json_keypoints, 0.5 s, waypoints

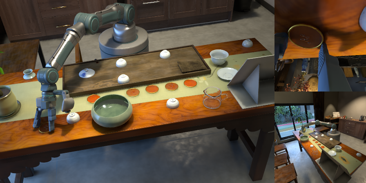R 568 -696 -9, 43 -29 -86, 71 69 12, 71. Base. Camera 1691 -798 977, -70 36 -61, 50 86 -6
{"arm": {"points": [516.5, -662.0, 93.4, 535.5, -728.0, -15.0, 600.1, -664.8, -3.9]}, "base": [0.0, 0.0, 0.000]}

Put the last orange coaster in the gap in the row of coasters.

{"arm": {"points": [519.4, -660.2, 93.7, 540.2, -724.1, -14.9, 602.2, -663.1, -3.5]}, "base": [0.0, 0.0, 0.001]}
